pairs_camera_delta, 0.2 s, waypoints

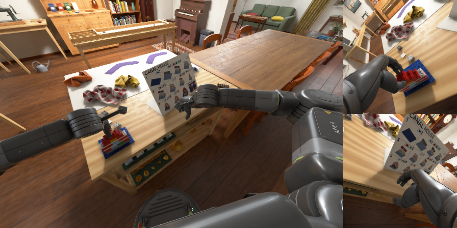R 69 -2 607, -1 66 76, -39 -70 60, 42, tips 15 18 124, 24 75 126, 6 75 125, -10 40 66, -21 39 60. L -286 81 523, -2 65 76, 59 62 -52, 25, tips 14 -25 124, 23 -65 125, 5 -65 125, -10 -43 56, -22 -42 51. Base. Head -13 46. Camera 588, 1 -66 -75

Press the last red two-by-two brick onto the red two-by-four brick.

R: position x=+0 y=+0 z=+0 rotation rx=-0.1 ry=+0.0 rz=+0.0 grip=+1 thumb thumb_x=+0 thumb_y=+0 thumb_z=+0 index index_x=+0 index_y=+0 index_z=+0 middle middle_x=+0 middle_y=+0 middle_z=+0 ring ring_x=+0 ring_y=+0 ring_z=-1 little little_x=+0 little_y=+0 little_z=-1 | L: position x=+0 y=+9 z=+9 rotation rx=-0.6 ry=+0.2 rz=+0.0 grip=-15 thumb thumb_x=+3 thumb_y=-37 thumb_z=-14 index index_x=-2 index_y=+18 index_z=-7 middle middle_x=+0 middle_y=+19 middle_z=-8 ring ring_x=+0 ring_y=+0 ring_z=+0 little little_x=+0 little_y=+0 little_z=+0 | base forward=+0 left=+0 turn_left=+0.0
